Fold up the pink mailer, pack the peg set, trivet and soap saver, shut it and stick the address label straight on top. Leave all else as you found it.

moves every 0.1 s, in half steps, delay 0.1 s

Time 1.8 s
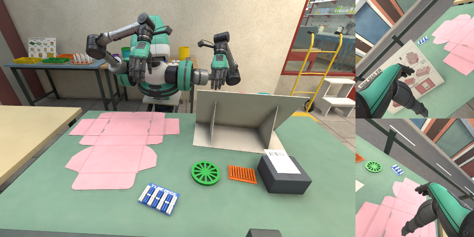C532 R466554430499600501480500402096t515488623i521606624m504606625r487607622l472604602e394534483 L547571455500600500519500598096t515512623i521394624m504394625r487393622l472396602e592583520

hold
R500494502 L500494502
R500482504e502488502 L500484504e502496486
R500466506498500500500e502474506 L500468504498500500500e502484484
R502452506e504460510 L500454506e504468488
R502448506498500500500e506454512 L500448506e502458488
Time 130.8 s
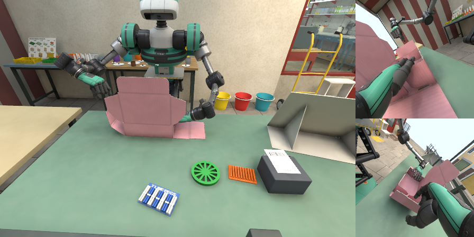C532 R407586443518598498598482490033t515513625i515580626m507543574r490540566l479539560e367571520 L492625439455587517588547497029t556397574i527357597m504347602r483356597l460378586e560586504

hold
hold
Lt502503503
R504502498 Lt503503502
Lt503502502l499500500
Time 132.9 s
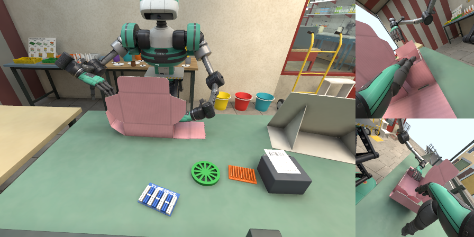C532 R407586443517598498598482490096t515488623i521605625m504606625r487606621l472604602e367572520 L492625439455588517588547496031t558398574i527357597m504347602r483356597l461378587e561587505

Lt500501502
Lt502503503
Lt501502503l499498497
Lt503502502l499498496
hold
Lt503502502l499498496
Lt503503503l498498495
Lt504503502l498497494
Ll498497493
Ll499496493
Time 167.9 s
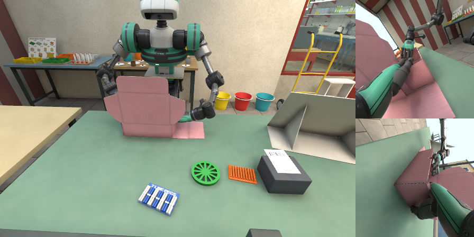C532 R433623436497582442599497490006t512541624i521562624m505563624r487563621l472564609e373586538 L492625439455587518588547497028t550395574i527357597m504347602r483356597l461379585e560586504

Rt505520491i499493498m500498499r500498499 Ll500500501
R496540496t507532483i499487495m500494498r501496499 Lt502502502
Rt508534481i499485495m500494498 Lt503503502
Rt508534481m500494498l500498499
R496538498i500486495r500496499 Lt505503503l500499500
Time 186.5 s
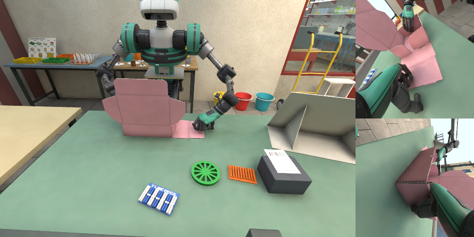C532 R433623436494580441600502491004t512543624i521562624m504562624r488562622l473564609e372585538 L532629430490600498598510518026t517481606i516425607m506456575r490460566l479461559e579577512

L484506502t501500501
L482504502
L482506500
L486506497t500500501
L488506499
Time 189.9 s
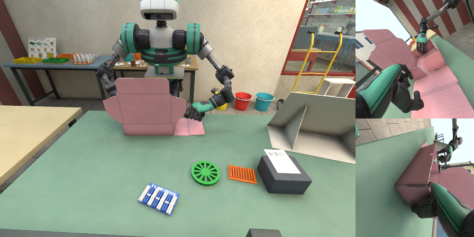C532 R433623436493580440600502491004t511543624i521561624m504562624r488563622l473564609e372585538 L515613433458590492589543516022t518478605i516425607m506456575r490460566l479461559e578581517

L460498506501500494500
L462504506503500488500
L476504502
R498522500 L492502499502500496500
L500502498
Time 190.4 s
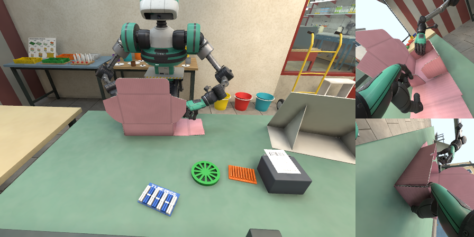C532 R433623436493580440600502491004t511542624i521561624m504562624r488563622l473564609e372585538 L507612435463593493591538517025t516481606i516425607m506456575r490460566l479461559e577581516

hold
hold
hold
L538500500503498490500
L579500505506494477500
L601502507505492471500
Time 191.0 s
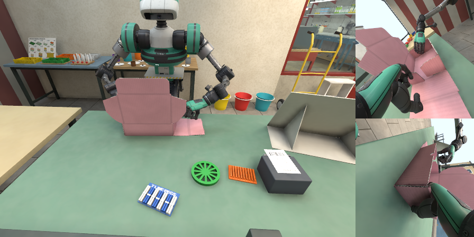C532 R433623436493580440600502491004t511542624i521561624m504562624r488563622l473564609e372585538 L513612435468594494593533518025t516481606i516425607m506456575r490460566l479461559e578580517

L595514509505492471500
L573544505506494473500
L546572502506494479500
L520568498505496487500
L506548499
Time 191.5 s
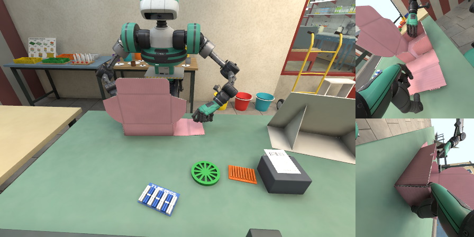C532 R433623436493580440600502491004t511542624i521561624m504562624r488563622l473564609e372585538 L532623437489599497596512525025t516481606i516425607m506456575r490460566l479461559e586574521

L500532498e498504498
L498530498
L498518496
hold
Lt501501501
L498508498500502500500
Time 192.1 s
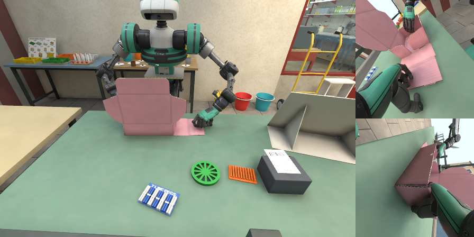C532 R433623436493580440600502491004t511542624i521561624m504562624r488563622l473564609e372585538 L532629437490599497596510526025t516481606i516425607m506456575r490460566l479461559e585575520

Lt500501501
hold
Lt499501501
L490506499
L480504498
L476504498
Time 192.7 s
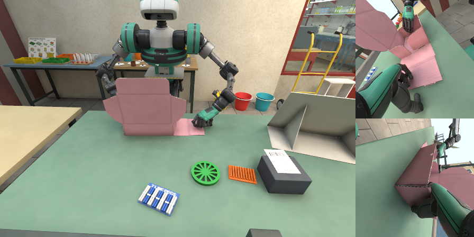C532 R433623436493580440600502491004t511542624i521561624m504562624r488563622l473564609e372585538 L532629437491600497596510525026t516482606i516425607m506456575r490460566l479461559e585575520

L480504498
L486504497
L490504499
L492504499
hold
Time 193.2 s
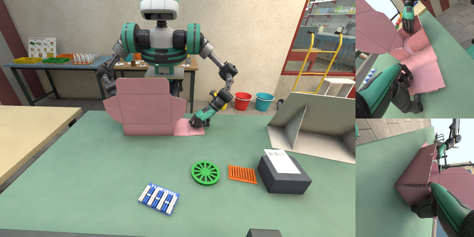C532 R433623436493580440600502491004t511542624i521561624m504562624r488563622l473564609e372585538 L528629437490599497596510525026t516482607i516425607m506456575r490460566l479461559e584576519

hold
Lt501500500
hold
L494504499
L490504499t501499500
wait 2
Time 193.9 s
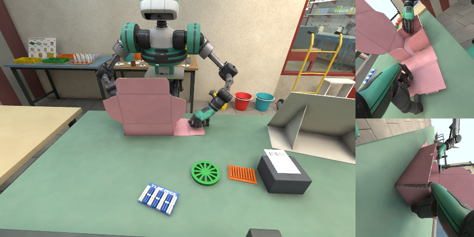C532 R433623436493580440600502491004t511542624i521561624m504562624r488563622l473564609e372585538 L527629437491600497596510525027t516483607i516425607m506456575r490460566l479461559e583577519

L488502499
L486498499t502498500
L486496499
L488494499t502496499
L490492499500500502500
L490490501500500504500t502495498
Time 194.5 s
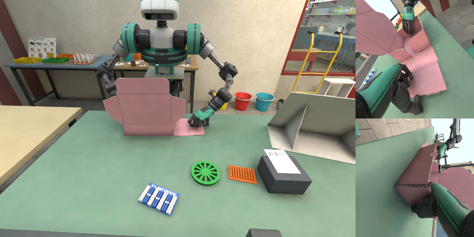C532 R433623436493580440600502491004t511542624i521561624m504562624r488563622l473564609e372585538 L527628437490599497596510525029t516485608i516425607m506456575r490460566l479461559e583577519

L488488501501500506500
L488486499501500508500t502494497
L486480499499500510500
L482476500497500514500t502493497
L476472500496500518500t502494497
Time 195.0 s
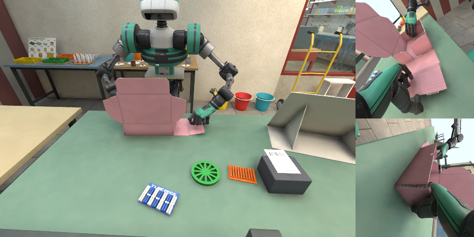C532 R433623436493580440600502491004t511542624i521561624m504562624r488563622l473564609e372585538 L526624437486599496596515524027t516483607i516425607m506456575r490460566l479461559e584576520

L470468501496500522500
L466470503494500527500
L460472506495500529500
L457480508496500526500
L454486506496500522500t502498499
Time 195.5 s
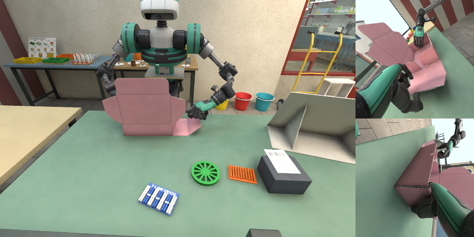C532 R433623436493580440600503491004t511542624i521560624m504562624r488562622l473564609e372585538 L521615437467594491591534523023t517478605i516425607m506456575r490460566l479461559e584578523

L460482504t500500501
L458488506t499501501
L460498504501500494500
L462502504503500488500t499501500
L474504502503500490500
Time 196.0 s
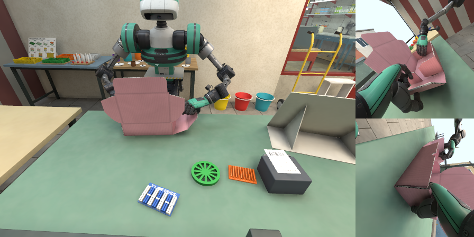C532 R432624436493579440600502491004t511542624i521560624m504562624r488562621l473564609e372585538 L511612439460591489588542522023t517479605i516425607m506456575r490460566l479461559e582581524

Lt500500501
Lt501500500l501500502
hold
Lt501499500
hold
